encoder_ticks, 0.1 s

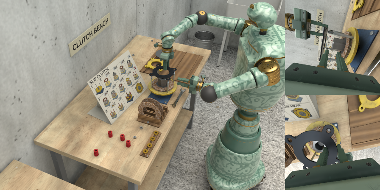R joints 104 16 -110 68 -103 94 -140, 561 -114 178, -1 -1 -100, -35 -94 1, 30. L joints 76 13 -125 108 1 -107 -117, 474 -24 130, 94 -35 -1, -1 0 -100, 25. Torso joints 404. Base. Camera 592 1529 1273, 6 -77 -63, -100 -7 -1
3231,2236,796,2818,880,3115,459,30,2914,2195,625,3274,2065,825,716,25,404,0,0,2048

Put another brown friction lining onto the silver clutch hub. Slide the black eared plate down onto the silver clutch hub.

3232,2241,800,2824,880,3112,462,0,2916,2198,629,3283,2065,818,712,25,404,0,0,2048
